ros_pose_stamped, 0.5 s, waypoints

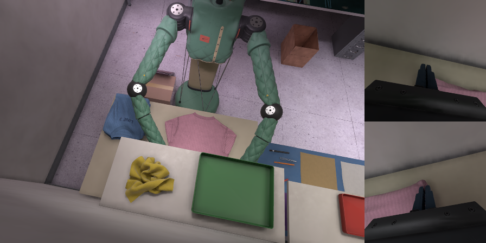R 1114 -121 55, 72 0 -69, 0 -100 0, 4. L 1167 280 57, 72 -1 -69, -1 -100 0, 2. Camera 1159 -45 1434, -38 -3 -93, -18 98 4
right_pose: {position: {x: 1.1137, y: -0.1214, z: 0.0549}, orientation: {x: -0.920, y: 0.000, z: -0.392, w: 0.001}}
right_gripper: {position: 0.0036}
left_pose: {position: {x: 1.1674, y: 0.2797, z: 0.0566}, orientation: {x: 0.920, y: -0.002, z: 0.393, w: 0.003}}
left_gripper: {position: 0.0020}

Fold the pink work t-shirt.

right_pose: {position: {x: 1.1150, y: -0.1239, z: 0.0598}, orientation: {x: -0.918, y: 0.000, z: -0.397, w: 0.001}}
right_gripper: {position: 0.0000}
left_pose: {position: {x: 1.1674, y: 0.2823, z: 0.0607}, orientation: {x: 0.917, y: -0.002, z: 0.398, w: 0.004}}
left_gripper: {position: 0.0000}
